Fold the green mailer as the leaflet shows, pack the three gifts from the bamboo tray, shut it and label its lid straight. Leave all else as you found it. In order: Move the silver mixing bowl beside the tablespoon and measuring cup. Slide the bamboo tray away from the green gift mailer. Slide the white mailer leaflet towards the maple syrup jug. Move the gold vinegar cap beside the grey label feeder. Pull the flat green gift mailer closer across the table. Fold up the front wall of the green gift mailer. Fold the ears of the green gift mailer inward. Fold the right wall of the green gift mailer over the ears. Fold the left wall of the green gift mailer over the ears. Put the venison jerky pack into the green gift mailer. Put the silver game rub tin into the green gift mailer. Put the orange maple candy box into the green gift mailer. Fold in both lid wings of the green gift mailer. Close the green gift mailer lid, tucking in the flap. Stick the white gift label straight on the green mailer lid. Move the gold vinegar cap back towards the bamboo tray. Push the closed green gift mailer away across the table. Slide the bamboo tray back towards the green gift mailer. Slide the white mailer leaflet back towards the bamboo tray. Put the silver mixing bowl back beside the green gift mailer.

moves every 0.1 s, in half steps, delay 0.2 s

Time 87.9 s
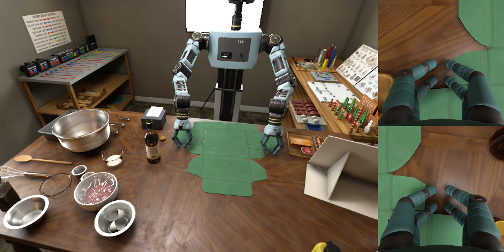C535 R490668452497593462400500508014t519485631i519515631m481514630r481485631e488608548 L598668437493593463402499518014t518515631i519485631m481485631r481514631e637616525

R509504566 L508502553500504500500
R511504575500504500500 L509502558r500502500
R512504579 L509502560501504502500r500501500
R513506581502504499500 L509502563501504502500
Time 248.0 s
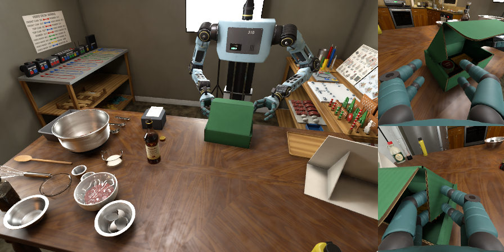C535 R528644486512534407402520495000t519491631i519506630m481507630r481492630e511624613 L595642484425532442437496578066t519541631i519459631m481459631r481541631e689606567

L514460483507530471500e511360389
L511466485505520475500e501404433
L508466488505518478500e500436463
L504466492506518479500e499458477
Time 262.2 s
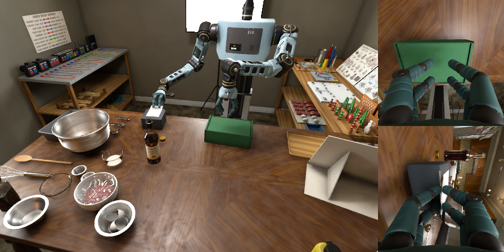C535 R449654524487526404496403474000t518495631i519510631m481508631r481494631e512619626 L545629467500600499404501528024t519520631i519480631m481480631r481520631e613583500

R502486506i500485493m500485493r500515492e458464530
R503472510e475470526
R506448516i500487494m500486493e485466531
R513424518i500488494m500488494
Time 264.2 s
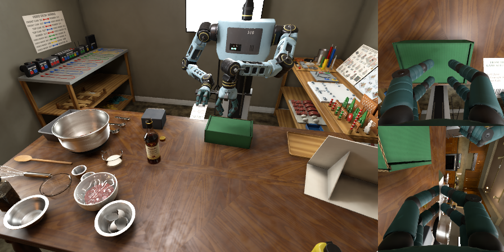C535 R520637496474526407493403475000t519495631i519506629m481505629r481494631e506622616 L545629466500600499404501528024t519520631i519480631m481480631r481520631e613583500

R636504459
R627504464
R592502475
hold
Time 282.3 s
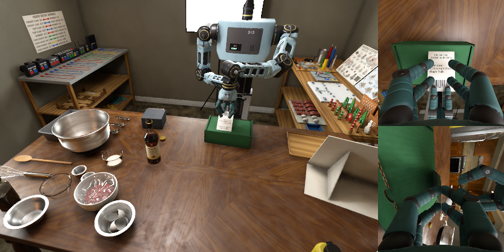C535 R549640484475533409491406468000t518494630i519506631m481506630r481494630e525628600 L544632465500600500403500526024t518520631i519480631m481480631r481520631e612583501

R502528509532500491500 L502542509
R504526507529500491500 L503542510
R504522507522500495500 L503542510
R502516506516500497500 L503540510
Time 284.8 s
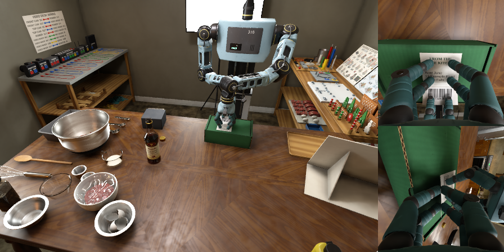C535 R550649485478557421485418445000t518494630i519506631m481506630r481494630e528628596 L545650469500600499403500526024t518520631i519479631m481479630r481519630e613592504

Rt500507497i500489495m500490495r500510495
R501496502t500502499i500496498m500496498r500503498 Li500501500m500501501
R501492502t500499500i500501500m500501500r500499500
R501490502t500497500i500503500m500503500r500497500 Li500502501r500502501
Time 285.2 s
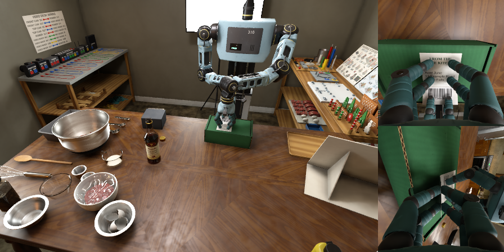C535 R550649485478557421485418445000t518494630i519506631m481506630r481494630e528629596 L545650469500600499403500526024t519520631i519479631m481479631r481519631e612592504

R501488502t500495500i500505500m500505500r500495500
R501488504t500492500i500509500m500508501r500492500 Lm500501501
R502488506t500493499r500492499 Lm500501501
R505490519t500495499i500505500r500494499
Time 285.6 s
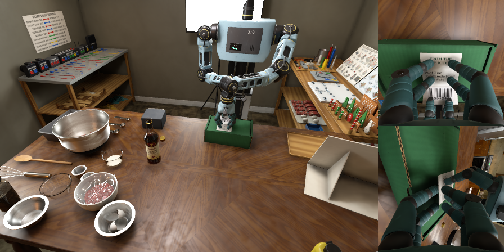C535 R550648485478557421485418445005t518488631i519509631m481509630r481488631e528629596 L545650469500600499403500526024t519520631i519480631m481480631r481520631e612592504

R510492533t500498499m500503500r500497499 Lr500502501
R513490552
R513486568t500503499i500496499m500495499r500505499
R512476586t500508497i500490496m500489496r500512496 L504518499
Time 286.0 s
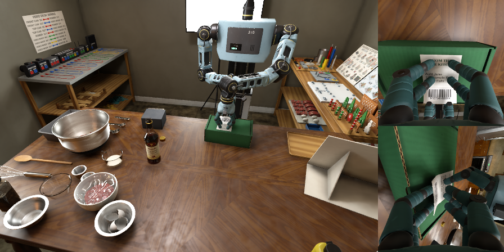C535 R550647487478557421485418445019t518480631i519515631m481515631r481480631e528629597 L545650469500600500403500526022t518520631i519482631m481481631r481520631e612592504

R510470596t500512496i500484494m500483494r500518494e492486580 Li500497501m500498501
R507470580m500487494r500517493 Lt501502501i500496501
Ri500494498m500494498r500513495 Lt500501500m500495502
R503486529t500504499i500500501m500500501r500508497 Li500499500m500493503r500504502
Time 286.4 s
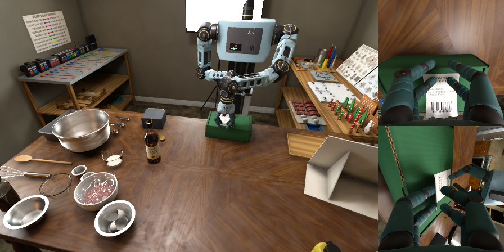C535 R551645498478557421485418445003t518485630i519505627m481503627r481485631e526628605 L544650470500600501404499526022t518520631i519482631m481485630r481518630e613592504

Rt500501500i500503502m500502502r500504498
Rt500499501i500504502m500503502r500499500 Lt500499500m500492503r500505503
Rt500498502i500504502r500498501 Lm500491503r500506503
Rt500498501i500505502m500503501r500497501 Lm500490503
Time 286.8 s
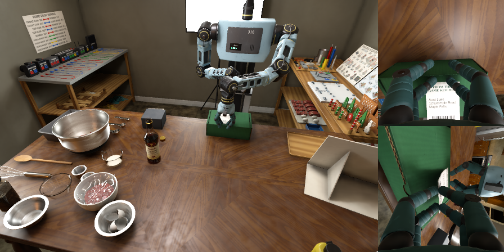C535 R552642503478557421485418445000t518489629i519504628m481504628r481490629e526626611 L545650470500600501403499526024t518521631i519480631m481485630r481518630e612591505

Rm500504502 Lm500489503r500507503
R499502496t500499500i500503501 Lm500488503r500508503
R499502493t500499500i500503501m500503501r500498500
Lm500487503r500509503
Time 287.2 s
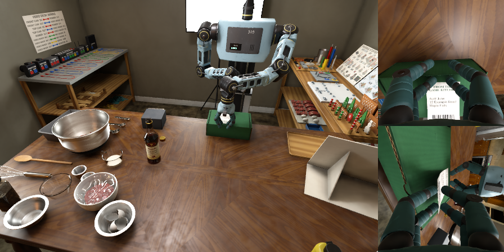C535 R552642503478557421485418445005t518487631i519508630m481507630r481488630e526626611 L545650470500600501403499526023t518520631i519480631m481484630r481517630e612591505

Lm500486503r500510503
R500502497m500501500 Lm500485503r500511503
hold
Rt500499500 Lm500484504r500512504
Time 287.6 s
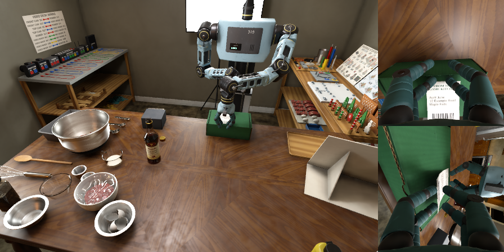C535 R552643503478557421485418445008t518486631i519511630m481509630r481486630e526626610 L545650470500600501403499526023t518520631i519480631m481484630r481517630e612591505

hold
Lm500484504r500513504
Rt500501500 Lm500483503r500514503
Rt500499500i500502500m500502500r500498500
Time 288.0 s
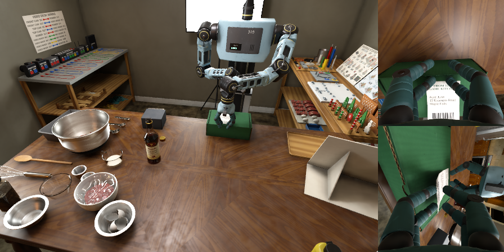C535 R552643503478557421485418445009t518485631i519511630m481510630r481486630e526626610 L545650470500600501403499526023t518520631i519480631m481482630r481517631e612591505

Rt500497500i500504500m500504500r500496500 Lm500483503r500515503
Rt500493500i500509500m500509500r500492500 Lr500515503
Rt500487500i500513500m500514500r500486500 Lm500483503r500516503
Rt500486500r500485500
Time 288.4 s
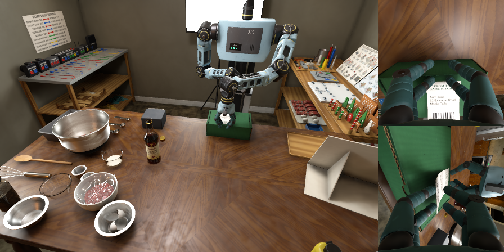C535 R552643503478557421485418445013t518484631i519513630m481512630r481484630e526626610 L545650470500600501403499526023t518520631i519480631m481481631r481518631e612591505

Rt500488500i500508500m500509500r500487500 Lr500516503
Lr500516503
Rt500499500i500497500m500497500r500501500 Lr500517503
Rt500511499i500486497m500486497r500515498
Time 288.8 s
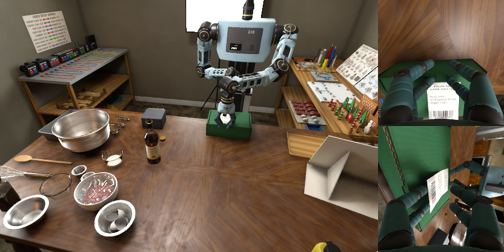C535 R552643503478557421485418445040t518469631i519525631m481525631r481469631e526626610 L545650470500600501403500526023t518520631i519480631m481480631r481518631e612591505

Rt500521495i500473490m500473490r500530492
Rt500526491i500466483m500466483r500537484 Lm500484504r500517503
Rt500514495i500481491m500481491r500522491
Rt500505500i500495500m500494499r500506499 Lr500517503
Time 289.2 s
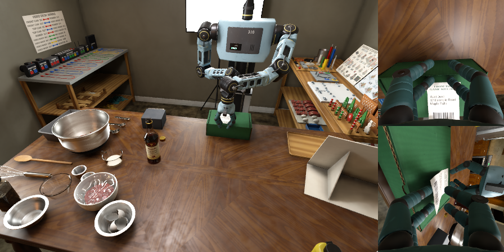C535 R552643503478557421485418445010t518482628i519508626m481508626r481486628e526626610 L545650470500600501403500526023t518520631i519480631m481480631r481519631e612591505

Rt500498503i500505505m500501503r500499503
Rt500496503i500508506m500504504r500495504
Rt500495503i500508505m500506504r500494503 Lm500485503r500513503
Ri500508503m500507503r500494502
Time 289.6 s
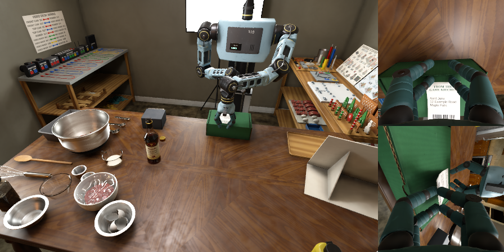C535 R552643503478557421485418445000t518487628i519502625m481503626r481490627e526626610 L545650470500600501403500526023t518520631i519480631m481479631r481522631e612591505

Rt500497501i500506502m500506502r500495501 Lr500512502
Rt500500501i500502502m500502502r500499501
Ri500501501m500501501r500499501 L504512499r500511502
Ri500501501m500501501 L504492502
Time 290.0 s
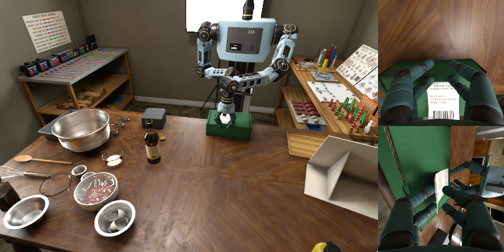C535 R552643503478557421485418445012t518482630i519510629m481510629r481484630e526626610 L545650470500600501403500526023t518520631i519480631m481479631r481522632e612591505

L505470509497498500500m500486503r500510502
R500500500500496500500t500499500 L510448528497494500500m500488502r500507502
R501500502500494500500m500501501 L514428551498492501500m500502499r500495499e540502485
R502500506500490500500r500499501 L517422570498490501500m500511498r500490498e542502485
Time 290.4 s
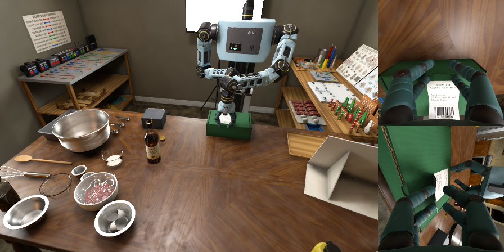C535 R552643502478557421485418445012t518483631i519511630m481511630r481484630e526627610 L545647470500600500403500525023t518520631i519480631m481467634r481531634e614592504

R504500505500490500500i500501500r500499500 L518428571500490500500m500512497r500490498
R503502503500490500500 L514450551m500509498r500493498
R500502500500490500500 L509472529
hold
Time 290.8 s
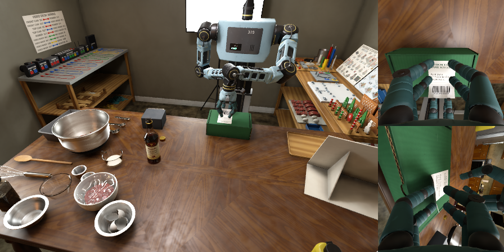C535 R552643502482557420487418444014t518482631i519512630m481512631r481484631e524626611 L547637479499600499402499521023t518520631i519480631m481477632r481523632e619592502

hold
hold
hold
hold
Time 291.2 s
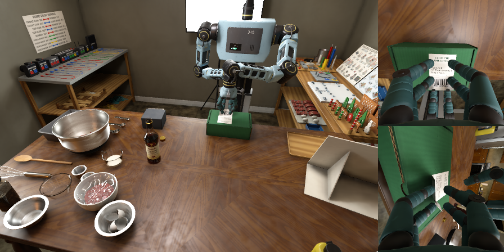C535 R552643502484558420489418443014t518482631i519512630m481512631r481483630e522626611 L548635481500600500402500520023t518520631i519480631m481479631r481520631e621592502

Rt500495500i500511501m500511500r500493501
Rt500492500i500514501m500514500r500489501
R501500504r500487501
Rr500488500
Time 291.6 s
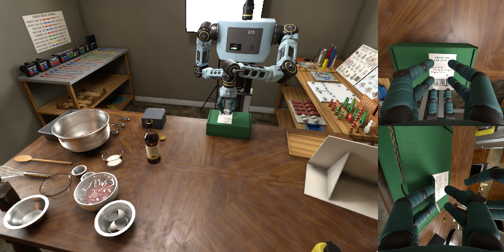C535 R552643502485557420489418444021t518480631i519517631m481516631r481482631e522626611 L548635481500600500402500520023t518520631i519480631m481479631r481520631e620592502

hold
Rr500495500
hold
Rr500499500
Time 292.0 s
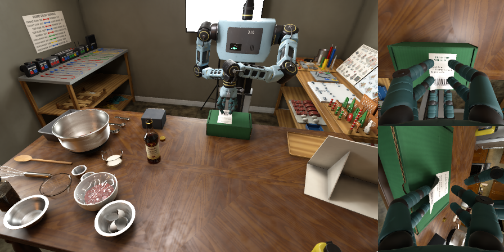C535 R552643502485558420489418443036t518474631i519526631m481526631r481470631e522626611 L548635481500600500402500520023t518520631i519480631m481479631r481520631e620592502

Rr500500501
Rr500501501 L501508504
Rr500502501 L500536516
Rr500503500 L498566525
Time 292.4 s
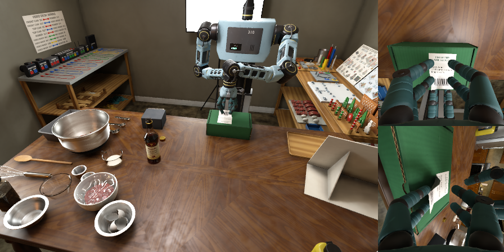C535 R552643503485558420489418443036t518474631i519526631m481526631r481470631e522626611 L548635481500600500402500520023t518520631i519480631m481479631r481520631e620592502

R501500502r500503500 L497584531
L496584529
Rr500502500 L498570523
L500552513
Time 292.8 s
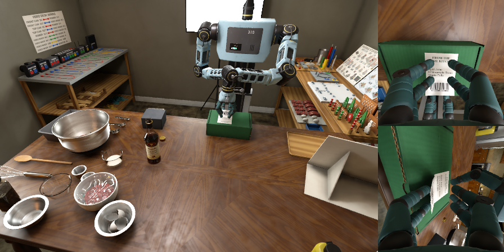C535 R552643503485558420489418443036t518474631i519526631m481526631r481473631e522626611 L547644484500600500402500520023t518520631i519480631m481479631r481520631e621596504

L501532507
Rr500502499
Rr500503499 Lt500501500
Rr500501499
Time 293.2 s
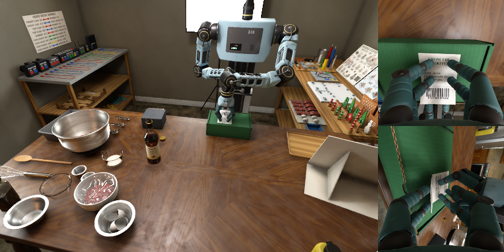C535 R552643502485557420489418444036t518474631i519526631m481526631r481472632e522626611 L547650486500600499402500520023t519519631i519480631m481480631r481520631e621599506

hold
L503518503t500501501
hold
R500498506 Lt500498500i500504499m500505499r500495499
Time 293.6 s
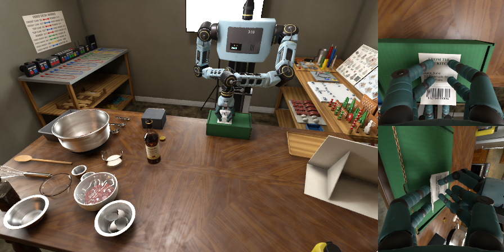C535 R552643503485557420489418444036t518474631i519526631m481526631r481474631e522626611 L547650486500600498402500520023t519520630i519480631m481480631r481520631e621599506

R501498507 Lt500495499i500509498m500510497r500490497
R502498512
R502498512 Li500507498m500506498r500495498
R503498513 L506516500503500497500t500498500i500501500m500499500r500500501
